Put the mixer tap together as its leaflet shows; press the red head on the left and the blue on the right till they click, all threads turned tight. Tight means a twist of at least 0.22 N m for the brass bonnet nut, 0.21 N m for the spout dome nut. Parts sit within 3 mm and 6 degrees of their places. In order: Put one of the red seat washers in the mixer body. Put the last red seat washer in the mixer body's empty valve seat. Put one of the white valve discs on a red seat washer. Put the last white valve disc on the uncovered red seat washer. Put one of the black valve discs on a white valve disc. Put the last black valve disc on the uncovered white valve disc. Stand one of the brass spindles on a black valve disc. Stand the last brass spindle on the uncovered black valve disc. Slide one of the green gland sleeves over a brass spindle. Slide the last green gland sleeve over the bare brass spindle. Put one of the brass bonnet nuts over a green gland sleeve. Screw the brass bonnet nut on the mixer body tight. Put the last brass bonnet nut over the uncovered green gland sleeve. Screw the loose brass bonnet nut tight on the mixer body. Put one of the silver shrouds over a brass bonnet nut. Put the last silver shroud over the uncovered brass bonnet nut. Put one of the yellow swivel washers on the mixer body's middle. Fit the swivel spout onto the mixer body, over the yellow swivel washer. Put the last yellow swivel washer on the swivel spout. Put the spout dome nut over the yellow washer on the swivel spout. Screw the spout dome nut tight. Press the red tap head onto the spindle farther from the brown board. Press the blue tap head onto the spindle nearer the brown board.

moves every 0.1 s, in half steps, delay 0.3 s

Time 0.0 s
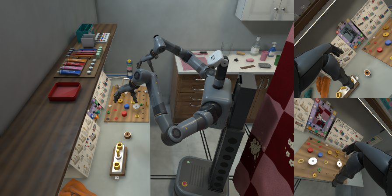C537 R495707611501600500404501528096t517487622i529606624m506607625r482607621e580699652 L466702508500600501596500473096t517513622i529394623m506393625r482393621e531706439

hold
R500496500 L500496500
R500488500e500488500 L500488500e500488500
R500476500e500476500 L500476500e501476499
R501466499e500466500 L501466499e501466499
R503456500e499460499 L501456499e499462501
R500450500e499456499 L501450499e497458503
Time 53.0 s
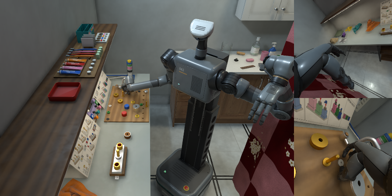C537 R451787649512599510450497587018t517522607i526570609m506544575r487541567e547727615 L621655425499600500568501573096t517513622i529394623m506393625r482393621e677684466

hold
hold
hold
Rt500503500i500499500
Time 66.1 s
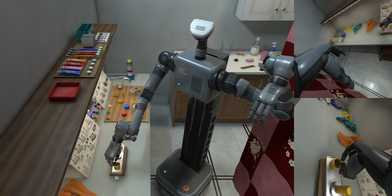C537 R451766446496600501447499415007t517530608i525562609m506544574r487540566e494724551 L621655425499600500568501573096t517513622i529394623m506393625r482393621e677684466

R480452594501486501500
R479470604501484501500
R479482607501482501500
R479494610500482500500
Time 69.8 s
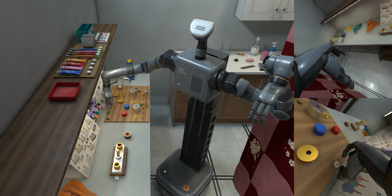C537 R419781601486599493530498405017t517523607i526570609m506544575r487540567e498708624 L621655425499600500568501573096t517513622i529394623m506393625r482393621e677684466

R499528499
R499526499
R500522500
R500516500
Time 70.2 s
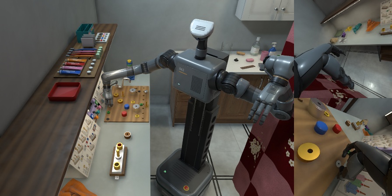C537 R419785601486599493530497405017t517523607i526570609m506544575r487540567e497709622 L621655425499600500568501573096t517513622i529394623m506393625r482393621e677684466

R500512500
hold
hold
hold
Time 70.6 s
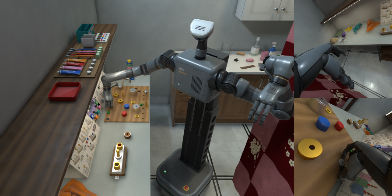C537 R419789600486599493530497405017t517523607i526570609m506544575r487540567e496710620 L621655425499600500568501573096t517513622i529394623m506393625r482393621e677684466

Rt500502500i500498500
R501502501i500499500r500500499
Rt500504499i500496499m500500497r500500497
hold
R500502500m500500497r500500497
Rt500502500i500498500m500500497r500500497
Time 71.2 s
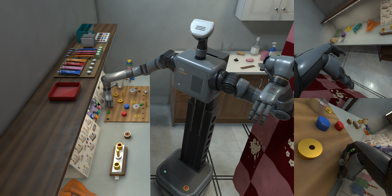C537 R419789600486599493530497405015t517524607i526569608m506544575r487540566e496710620 L621655425499600500568501573096t517513622i529394623m506393625r482393621e677684466

Rm500500497r500500497
Rt500502500i500498500m500500497r500500497
R500500500t500502500i500498500m500500497r500500497
R500492500t500503500i500498500m500500497r500501498
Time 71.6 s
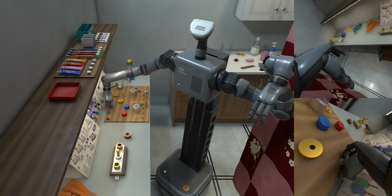C537 R419789600486599493530498405010t517527606i526565608m506544571r487540562e496710620 L621655425499600500568501573096t517513622i529394623m506393625r482393621e677684466

R500482497i500498500m500500497r500501498
R504474485500504500500i500498500r500501499
R510470465500510500500t501503499i500497499r500501499
R518472441499516499500t501502500i500498500
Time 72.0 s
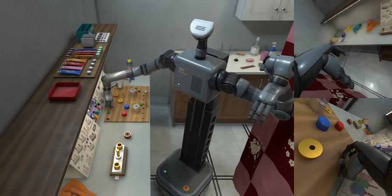C537 R419788600486599493530498405008t517529607i526564608m506544567r487541559e497710621 L620655425499600500568501573096t517513622i529394623m506393625r482393621e677684466

R521474424499518499500t500501500m500500501r500500501
R524476413500522497500m500500502r500499502
R527478404500524497500t500502499
R527480401497524497500m500500502r500500502
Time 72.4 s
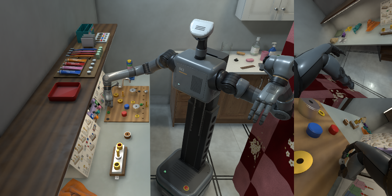C537 R421782591486599494522497402008t518529607i525564609m506544565r487542558e504711625 L621655426499600500568501573096t517513622i529394623m506393625r482393621e677684466

R527480401497524497500
R528482403500524497500
R527482401500524497500
R527484401497524497500
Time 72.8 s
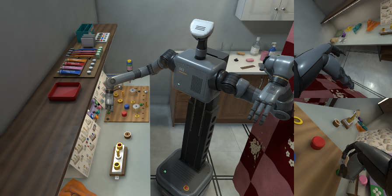C537 R427778570487599496504497400008t517529607i525564609m506544568r487541560e511715626 L621655425499600500568501573096t517513622i529394623m506393625r482393621e677684466

R527484401499524499500
R528486400499524499500
R528486400500524497500
R527486401500524497500
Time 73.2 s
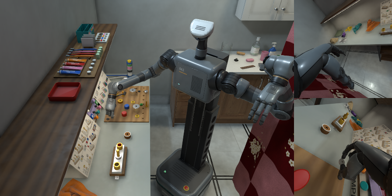C537 R433774549489599498486497401008t517529607i525564609m506544568r487542561e513719622 L621655425499600500568501573096t517513622i529394623m506393625r482393621e677684466

R527488401499526499500e509544435
R527488401497526497500e509544427
R527490401500524497500e505538422
R527492401500524497500
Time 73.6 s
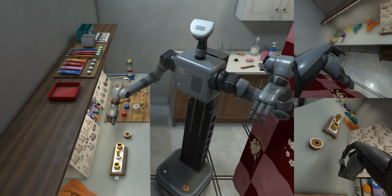C537 R440771528491600500469498405008t517529607i525564609m506544568r487542561e514728610 L621655425499600500568501573096t517513622i529394623m506393625r482393621e677684466

R527492401500524497500
R525494403500524497500
R525496406499524499500
R524502418499520499500
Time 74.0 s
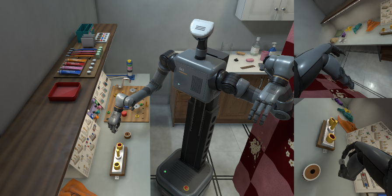C537 R445769509493600501454498411008t517529607i525564609m506544568r487542561e515734597 L621655425499600500568501573096t517513622i529394623m506393625r482393621e677684466

R519506434500516500500e499504448
R512510455500510500500e488498473
R506512475500506500500e486496491
R503508492
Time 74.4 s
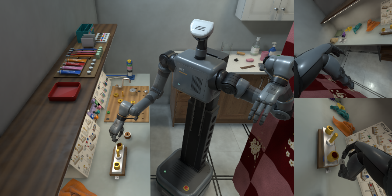C537 R451769487495600502438499422008t517529607i525564609m506544568r487542561e516737577 L621655425499600500568501573096t517513622i529394623m506393625r482393621e677684466

hold
hold
R500500500
hold
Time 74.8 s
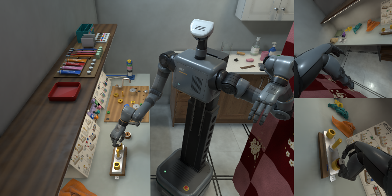C537 R453771482495600503435499424008t517529607i525564609m506544568r487542561e514737576 L621655425499600500568501573096t517513622i529394623m506393625r482393621e677684466

hold
hold
R499502501
R500506503
R500508503
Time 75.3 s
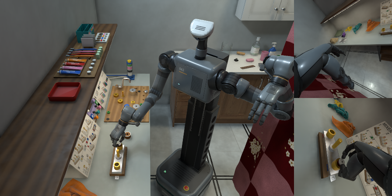C537 R453771482495600503435499424008t517529607i525564609m506544568r487542561e514737576 L621655425499600500568501573096t517513622i529394623m506393625r482393621e677684466

R500508500
R500508500
R500506500
R500504500
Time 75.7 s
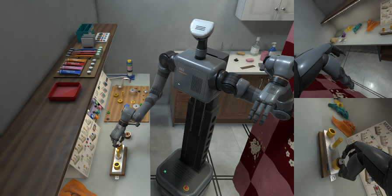C537 R453772482495600502435499424008t517529607i525564609m506544568r487542561e514737576 L621655425499600500568501573096t517513622i529394623m506393625r482393621e677684466

hold
hold
hold
hold
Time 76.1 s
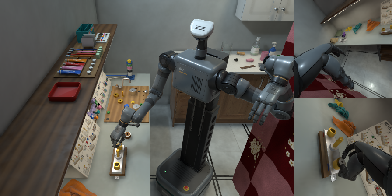C537 R453773482495600502435499424008t517529607i525563609m506544568r487542561e514737576 L621655425499600500568501573096t517513622i529394623m506393625r482393621e677684466

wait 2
Rt500501500
Rt500499500i500499500
Ri500501500
Rt500498500i500502500
Rt500497500i500504500m500500502r500500501
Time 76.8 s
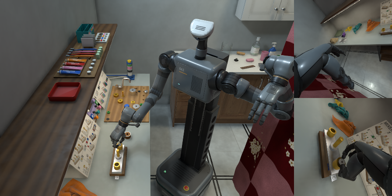C537 R453773482495600503435499424008t517529607i525563609m506544568r487542561e514737576 L621655425499600500568501573096t517513622i529394623m506393625r482393621e677684466

Rm500500504r500499503
Rm500500505r500499504
Rm500500504r500499504
hold
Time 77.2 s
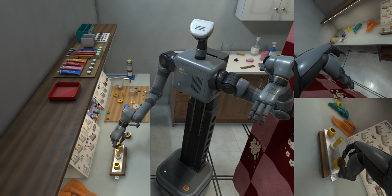C537 R453773482495600503435499424011t517527607i526566609m506544569r487542562e514737576 L621655425499600500568501573096t517513622i529394623m506393625r482393621e677684466

hold
R500488503t500497500i500503500m500500501r500500501
R497472506500502500500
R487454521500510500500t500497500
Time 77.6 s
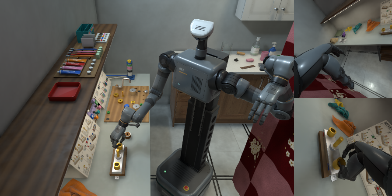C537 R453773482495600503435499424013t517526607i526567609m506544574r487540566e514737576 L621655425499600500568501573096t517513622i529394623m506393625r482393621e677684466

R477444539499516499500
R465446562499524499500
R457454579500532500500
R454464587500536500500
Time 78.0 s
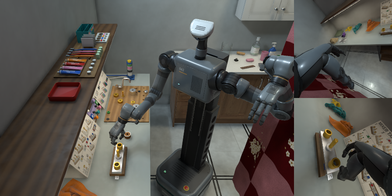C537 R451766485495600502431499427017t517523607i526570609m506544575r487540567e514737577 L621655425499600500568501573096t517513622i529394623m506393625r482393621e677684466

R455472588500538500500
R459478590500538500500
R465482590500536500500
R469486589500536500500
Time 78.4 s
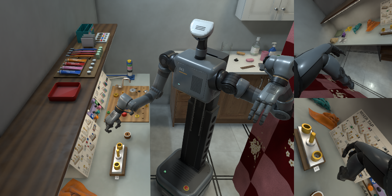C537 R442757502496600502416498446017t517523607i526570609m506544575r487540567e515737581 L621655425499600500568501573096t517513622i529394623m506393625r482393621e677684466

R472488589500536500500
R475490589500536500500
R479492590500538500500e514500520
R485494590500538500500
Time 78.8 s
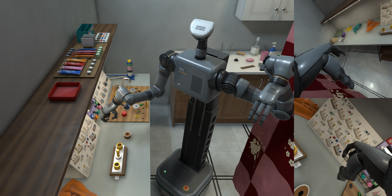C537 R433752524497600502404498474018t517523607i526570609m506544575r487540567e519737586 L621655425499600500568501573096t517513622i529394623m506393625r482393621e677684466

R490496590501536501500
R496498590500536500500
R499498591500536500500e521498519
R503500589500536500500e517496529
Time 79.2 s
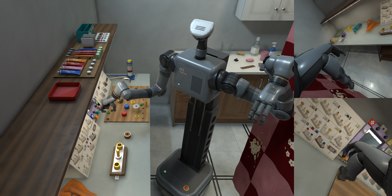C537 R429751543498600502400498501018t517523607i526570609m506544575r487540567e523737590 L621655425499600500568501573096t517513622i529394623m506393625r482393621e677684466

R507502591500538500500e515492538
R511502592500538500500e521492533
R516504591500536500500
R521506591500536500500e529492527
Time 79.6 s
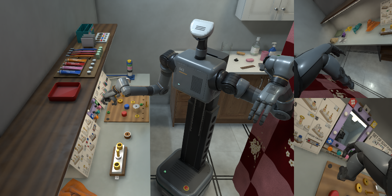C537 R430751563498600502404498529018t517523607i526570609m506544575r487540567e527736596 L621655425499600500568501573096t517513622i529394623m506393625r482393621e677684466

R527506591500536500500e528486540
R530508591501536499500e532488530
R534510592500536500500e535486530
R540512592500538500500e539482537
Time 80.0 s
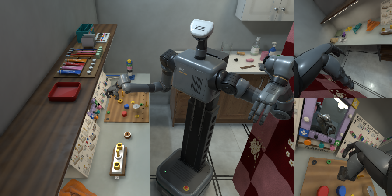C537 R434752583499600502416498554018t517523607i526570609m506544575r487540567e534734603 L621655425499600500568501573096t517513622i529394623m506393625r482393621e677684466

R543512593499538499500e540476542
R547514591499536499500e543474539
R551518590500536500500e548470537
R554520590500536500500e550466537
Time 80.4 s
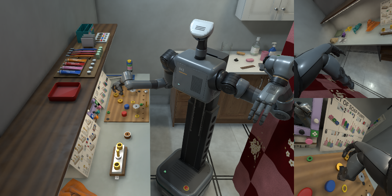C537 R441754601499600502431498573018t517523607i526570609m506544575r487540567e540732608 L621655425499600500568501573096t517513622i529394623m506393625r482393621e677684466

R557520590500534500500e550460540
R560524587500534500500e549464530
R561526583500532500500e548462526
R563530581499532499500e546468513
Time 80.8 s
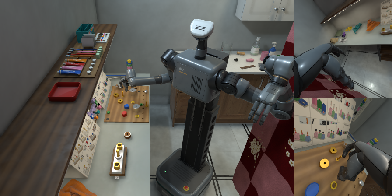C537 R454758623500600501456499590018t517523607i526570609m506544575r487540567e553723619 L621655425499600500568501573096t517513622i529394623m506393625r482393621e677684466

R564534580499532499500e542480498
R563540576500530500500e540490486
R561546572501528499500e534494483
R552554559500522500500e523498483
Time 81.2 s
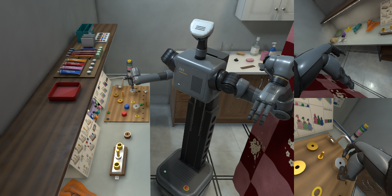C537 R467765641500600500479500598018t517523607i526570609m506544575r487540567e563717621 L621655425499600500568501573096t517513622i529394623m506393625r482393621e677684466

R540556544500518500500e514502486
R525550526
R511538511501504499500
R503522503
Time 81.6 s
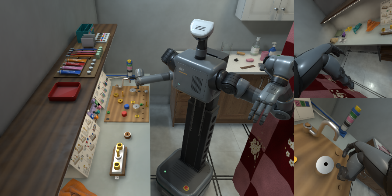C537 R478776654500600500497500600018t517523607i526570609m506544575r487540567e569716618 L621655425499600500568501573096t517513622i529394623m506393625r482393621e677684466

hold
hold
hold
hold
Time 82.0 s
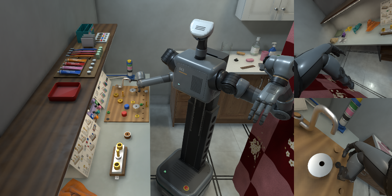C537 R480781656500600500499500600018t517523607i526570609m506544575r487540567e569717617 L621655425499600500568501573096t517513622i529394623m506393625r482393621e677684466

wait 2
R500504500
R503508500
R504514501
R504518501
R503518500
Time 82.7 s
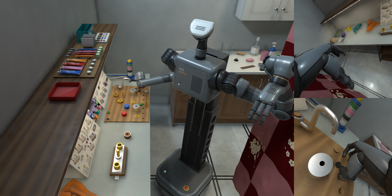C537 R480782656500600500498500600018t517523607i526570609m506544575r487540567e569717617 L621655425499600500568501573096t517513622i529394623m506393625r482393621e677684466

R500516500
R499514499
R500510500
R500504500
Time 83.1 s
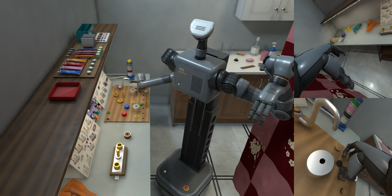C537 R481786656500600500498500600018t517523607i526570609m506544575r487540567e569718616 L621655425499600500568501573096t517513622i529394623m506393625r482393621e677684466

hold
hold
R500506500
R500510500
R500510500
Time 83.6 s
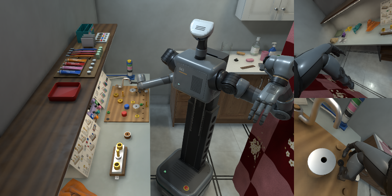C537 R481787656500600500499500600018t517523607i526570609m506544575r487540567e568718616 L621655425499600500568501573096t517513622i529394623m506393625r482393621e677684466

R500508500
R500506500
hold
hold
